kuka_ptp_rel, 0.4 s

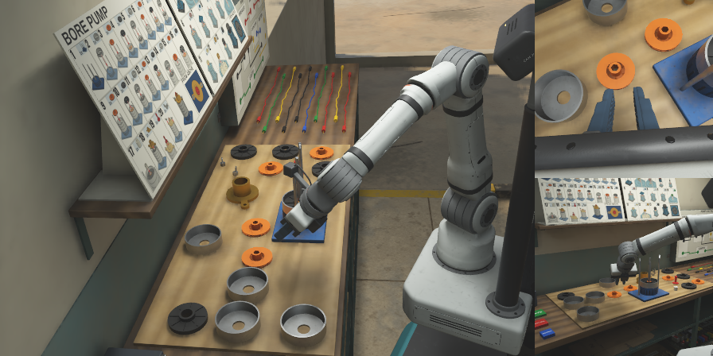R joints -67 8 108 -45 58 -88, 378 399 105, 64 -3 -77, -4 -100 0, 22. Torso joints 280. Base. Camera -178 1279 871, 48 -71 -51, -86 -51 -9

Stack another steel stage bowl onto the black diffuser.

PTP_REL {A1 -0.81, A2 11.49, A3 -11.46, A4 0.52, A5 3.79, A6 4.62}
